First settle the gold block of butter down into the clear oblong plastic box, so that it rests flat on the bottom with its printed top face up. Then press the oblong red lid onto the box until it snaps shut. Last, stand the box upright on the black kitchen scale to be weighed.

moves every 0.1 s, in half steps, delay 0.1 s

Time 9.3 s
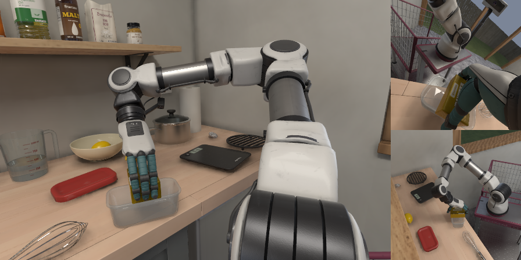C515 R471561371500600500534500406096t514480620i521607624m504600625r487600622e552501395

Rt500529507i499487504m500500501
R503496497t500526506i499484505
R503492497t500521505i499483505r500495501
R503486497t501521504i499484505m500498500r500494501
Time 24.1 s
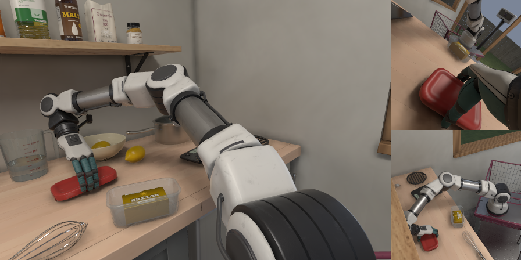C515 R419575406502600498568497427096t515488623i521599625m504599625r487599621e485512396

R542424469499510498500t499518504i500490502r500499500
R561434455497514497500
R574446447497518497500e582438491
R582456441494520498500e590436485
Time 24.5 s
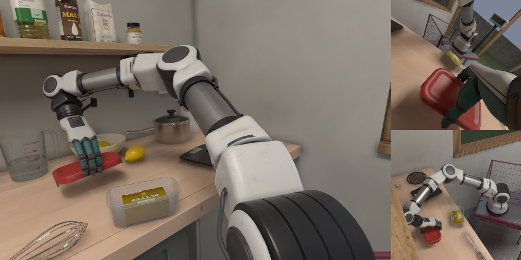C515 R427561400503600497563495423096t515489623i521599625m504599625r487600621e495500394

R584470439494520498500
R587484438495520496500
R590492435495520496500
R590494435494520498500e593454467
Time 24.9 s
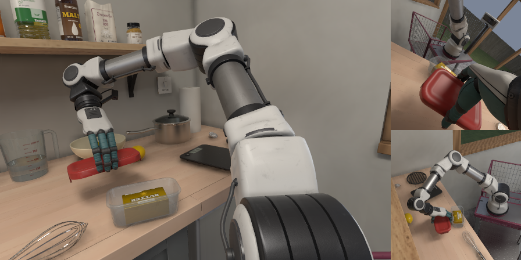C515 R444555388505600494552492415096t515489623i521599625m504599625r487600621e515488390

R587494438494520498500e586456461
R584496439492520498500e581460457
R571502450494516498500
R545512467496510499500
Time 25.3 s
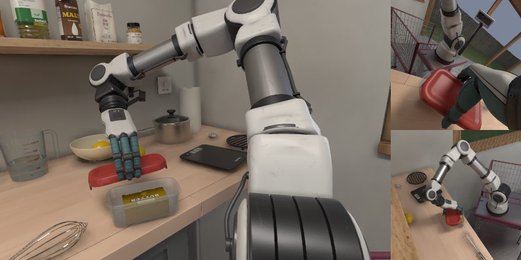C515 R463554376505599489538488408095t515489623i521599625m504599625r487600621e534478382

R521516485
R508508494498502499500
hold
hold
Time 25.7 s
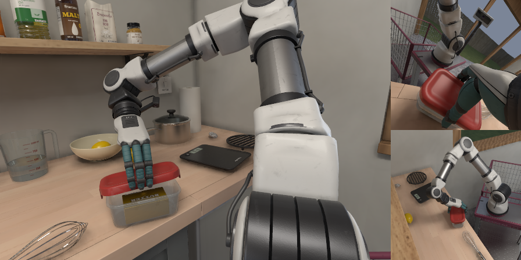C515 R469557371505599487534486407095t515489623i521599625m504599625r487600621e539476380

R502508499503500505500
R502518501504500507500
R502522501
R502520499
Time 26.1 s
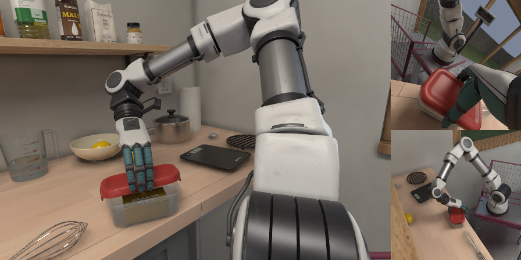C515 R469559372502599489534488407095t515489623i521599625m504599625r487600621e540477381

R507512498
R513504498502500501500
R512502495
R509500492
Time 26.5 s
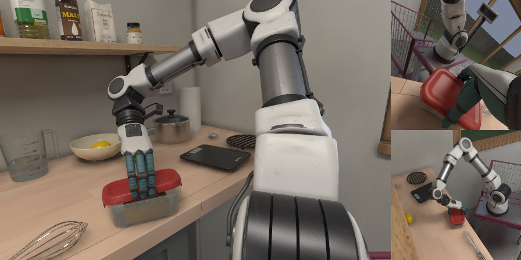C515 R470563372502599489534489407096t514489623i521599625m504599625r487600621e542478382

R507498492503500503500
R506500493505500506500
R506502495506500508500e510488486
R506504495508500509500e511488484
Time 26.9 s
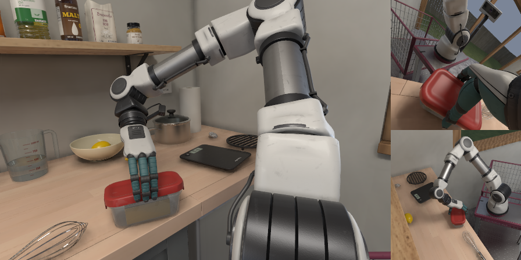C515 R471564371500600491534492406096t514489623i521599625m504599625r487600621e543478381

R504504495508500509500
R503504497508500509500
hold
hold
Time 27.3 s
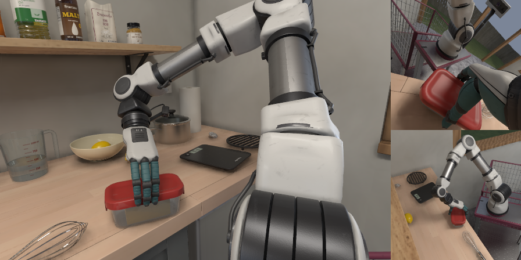C515 R471565371494600497535499406096t514489623i521599625m504599625r487600621e546475378

hold
R502504499t500526504i500485501m500491500r501496501
R503512497t501537504i500479501m500488500r501495501
R501516496t501538504
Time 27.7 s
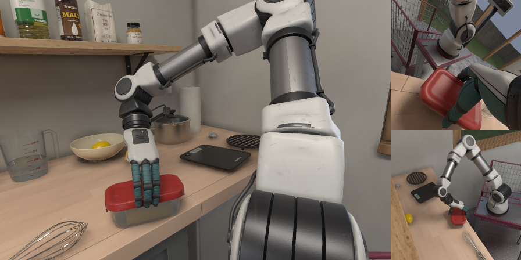C515 R471566371493600497535500406095t514489623i521598625m504599625r488599621e546476378

R501522498t501537504
R502528499i499477502r500495501
R502532499
hold
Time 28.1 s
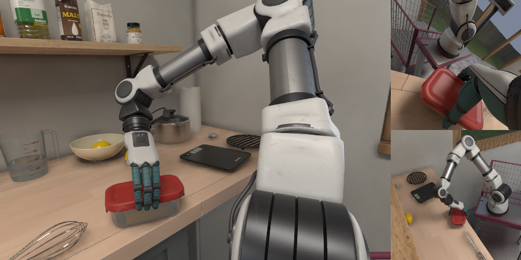C515 R471568371493600497535499406095t513488623i521599624m504599624r488599622e546477379

hold
hold
R502512499t501519504i500488502m500494501r500498500
R502500499499500498500t501500500i500499500m500499500r500499500
R500498500494500492500t500498499i500502500m500502500r500502500
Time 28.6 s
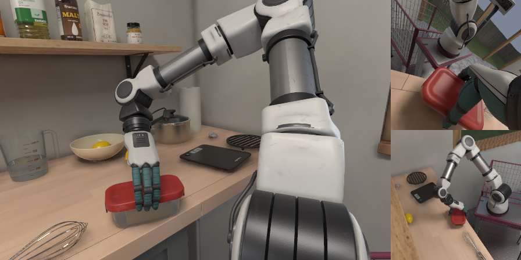C515 R471568371493600497535500406096t513488623i521599624m504599625r488600622e546477379

R500498500489500488500t500496498i500504500m500504500r500504500
R498498499486500485500t500492495i500512497m500514496r500513497e470516523
R498496499487500486500t501490494i500513495m500512497
R501496498492500491500t501496497i500508496m500507498
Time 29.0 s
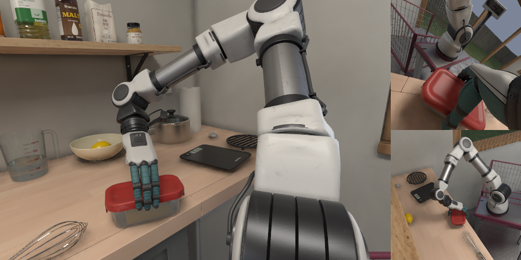C515 R471568371500600491534491407096t514483621i521606623m504605624r488605621e542479382

Rt502502502i500501499r500502499
Rt501504503i500498501
R501496498i500498501
hold
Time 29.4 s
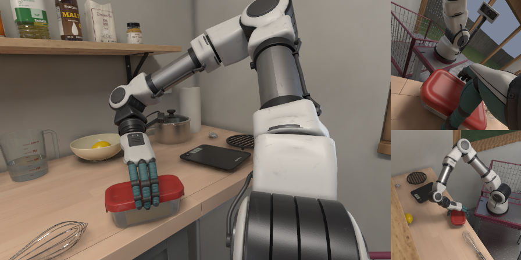C515 R471568371504599487534486407096t515480620i521613620m504613622r488613618e540480384

hold
Rt500512504i500489504m500488503r500488503
Rt500512504i500488504
Rm500490502
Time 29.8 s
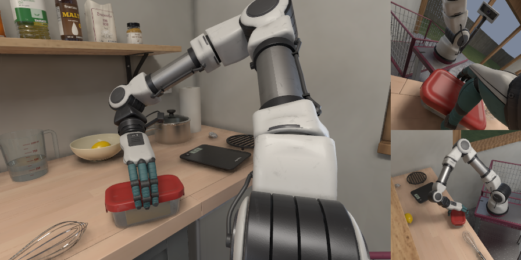C515 R471568371504599487534486407096t515487622i521606623m504606624r488606620e540480384

Rt500494498i500495501m500493501r500493501
Rt500498499i500493502m500497501r500492500
Rt500511502i500488503m500495501r500498501
Rt500527504i500485502m500493500r500498500
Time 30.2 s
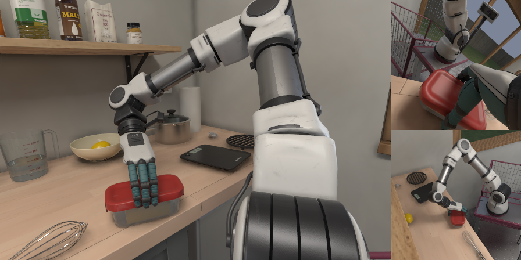C515 R471567371504599487534486407096t516486622i521599625m504599625r488598621e540480384

Rt500530504i500485502m500493500r500497500
R503492497t500529503i500483501m500492500r500497500
R503482497t500527503m501491500r500496501
R503472497t500525503
R502468499t499523503i499483502
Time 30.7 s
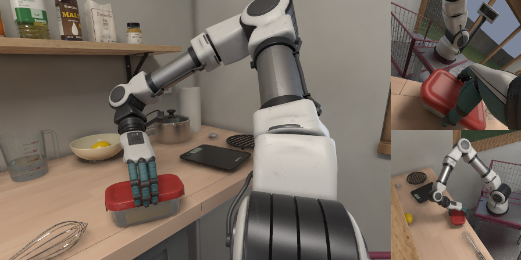C515 R471566371504599487534486407093t516491623i521599625m504599625r487599621e540479383

R501472498r500496501
Rt499523503i500484502m500491500
Rr500497500
Rt498523503
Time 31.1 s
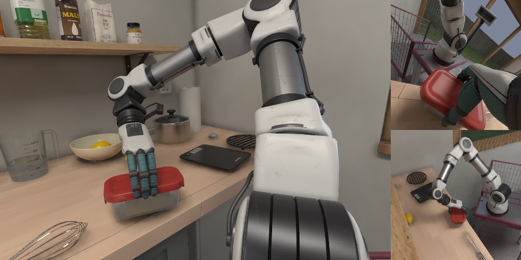C515 R471562371504599487534486407093t516491623i521599625m504599625r487599622e541478381

hold
R504488499
R506474502
R513464512500506500500r501496501e511486484
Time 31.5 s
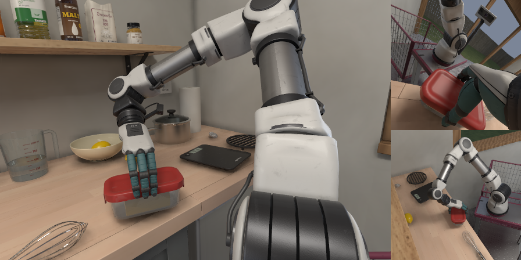C515 R471562371504599487534486407093t516490623i521599625m504599625r487600621e541478381

R527464535500516500500e526488481
R541474558500524500500e542496485
R553484574499530502500e549504489
R557492577501534502500e548510493
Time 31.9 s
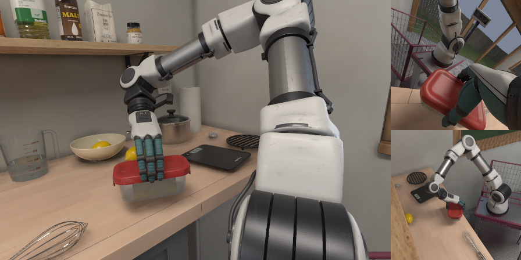C515 R476556378503599486524486404093t515490623i521599625m504599625r488600622e547476378

R558494579502534501500e545514496
R559496582502534501500e540516499
R558496579500534500500e535518500
R558496579502534501500e532518503
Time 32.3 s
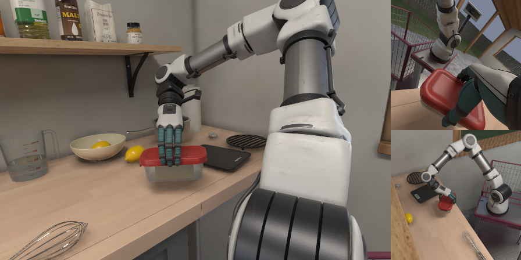C515 R487555396499599486500486401093t515490623i521599625m504599625r488600622e557478377

R558494581502534501500e530520505
R559494582502534501500e527524508
R560496580502534501500e524524509
R558496579502534501500e521526512
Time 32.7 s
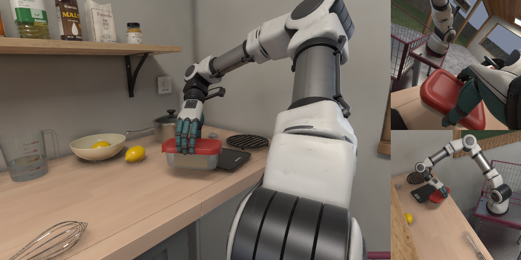C515 R500555416494599488471487405093t515490623i521599625m504599625r488600622e565484378

R556494579502534501500e518528516
R558494579502534501500e516530517
R557496577502534501500e513532518
R554498572502532501500e508532521
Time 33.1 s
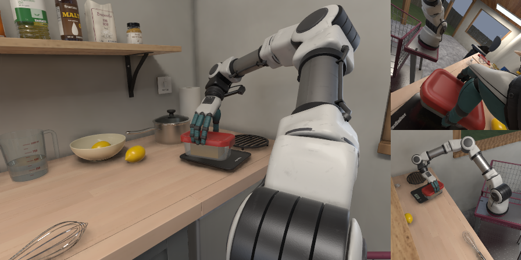C515 R512555434491599490448487415093t515490623i521599625m504599625r488600622e569490381

R548506564502528501500e506534521
R534514547502520501500e505532520
R518524524e504524514
R505524504t500524503i499484502m500490500r500497500e502516509
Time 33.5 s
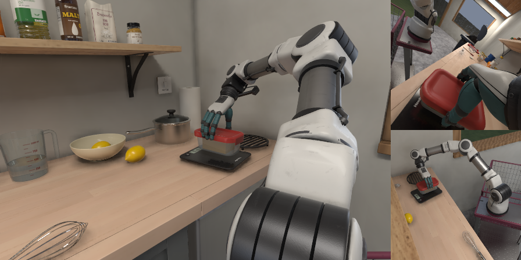C515 R520558446489599492435487426093t515490623i521599625m504599625r488600622e570495384

R501518496e503510505
R501512496e501508504
hold
hold
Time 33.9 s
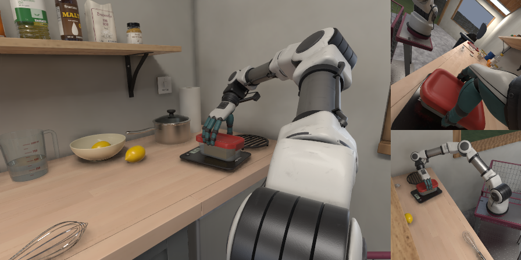C515 R520563447489599492434487426093t516491623i521599625m504599625r488600621e571497385

R502496499
R502496499500502500500
R502498499t499514502i500491501m500494500r500498500
Rt500502500i500498500m500499500r500499500
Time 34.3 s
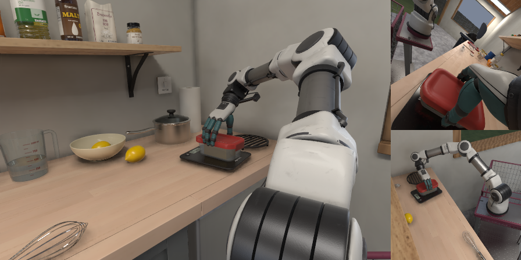C515 R520563447489599492434487426093t516491623i521599625m504599625r488600621e571497385

Rt500498500i500501500m500502500r500502500
Rt500496499i500503500m500503500r500504500
Rt500494499i500507500m500507500r500504500
Rt500489495i500514495m500514496r500512496
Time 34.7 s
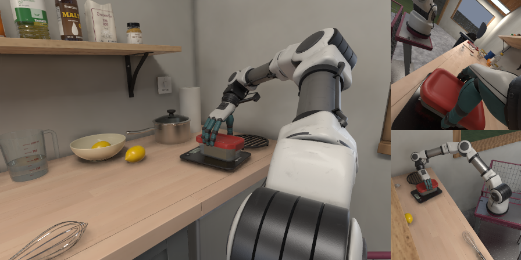C515 R520563447489599492434487426096t516487622i521603624m504602625r488603621e571498385

Rt499491495i500510496m500510496
R501496496t499497497i500505497
Rt499501500
Rt500502501i500499500
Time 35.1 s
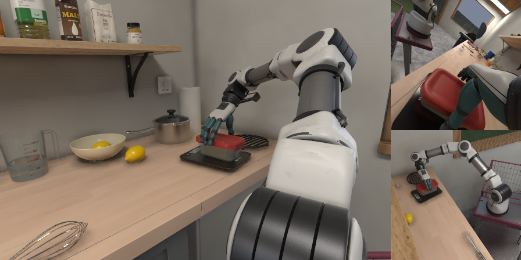C515 R520563447489599492433487426096t515479618i521614620m504613621r488614617e571497385

R502490499
R502474499
R503454497
R501434496
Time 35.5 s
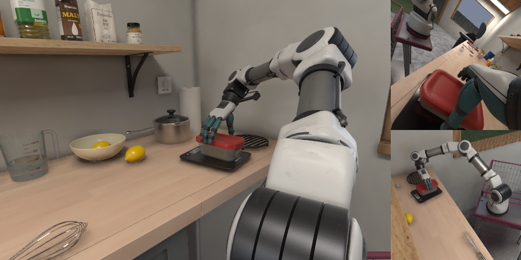C515 R520561447489599492433487426096t515480619i521613620m504613621r488614617e571497385

R502420492e484472489
R501416482e485464481
R503416468e494458471
R504422451e502454459
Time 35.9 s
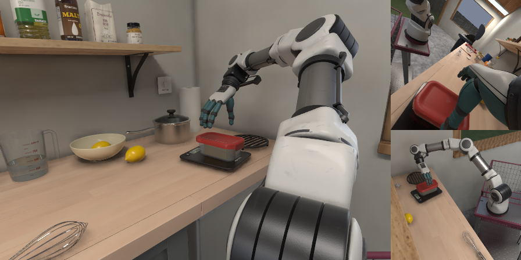C515 R520544445489599492433487426096t515480619i521613620m504613621r488614617e569488379

R503432447e505454454
R503450455e502466463
R502468471
R503484484
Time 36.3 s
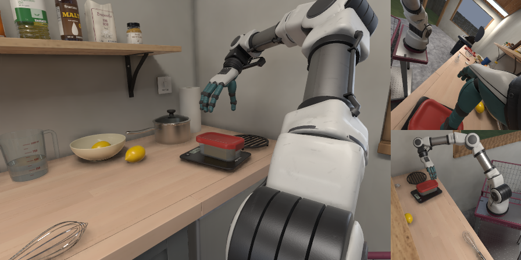C515 R521532436489599493433488426096t515480619i521613620m504613621r488614617e570481372

hold
hold
hold
hold
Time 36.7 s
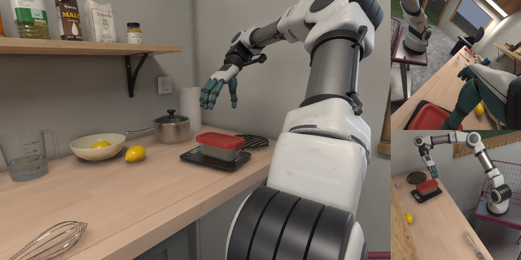C515 R521531434489599492433487426096t515480619i521613620m504613621r488614617e570479370

hold
hold
hold
hold
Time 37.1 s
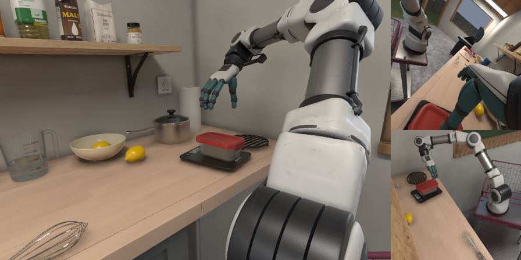C515 R521531434489599492433487426096t515480619i521613620m504613621r488614617e570479370

hold
hold
hold
hold
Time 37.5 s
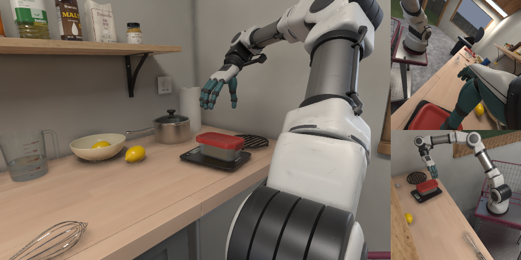C515 R521531434489599492433487426096t515480619i521613620m504613621r488614617e570479370

done
